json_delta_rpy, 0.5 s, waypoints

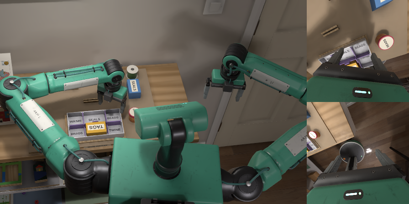R 452 -217 304, 0 0 -100, 0 -100 0, 110. L 531 190 92, -1 0 -100, -37 -93 0, 88. Base. Camera -623 136 1570, 63 -6 -78, 3 -99 10

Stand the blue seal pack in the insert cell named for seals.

{"right": {"position": {"x": 0.1, "y": -0.2, "z": -0.1}, "rotation": {"roll": 0.0, "pitch": -0.1, "yaw": 0.0}}, "left": {"position": {"x": 89.8, "y": -53.4, "z": -0.2}, "rotation": {"roll": -0.1, "pitch": -0.2, "yaw": -33.9}}, "base": {"forward": 0.0, "left": -0.1, "turn_left": 0.0}}
